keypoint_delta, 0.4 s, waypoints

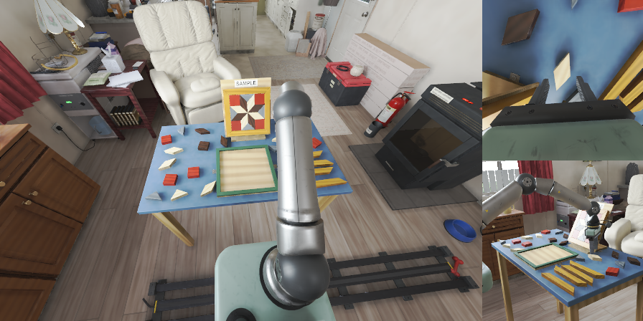R 221 629 696, 0 100 1, 60 1 -80, 54. Base. Camera 688, 0 78 62, 100 0 0

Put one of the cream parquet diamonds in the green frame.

R500535502499501498499499498
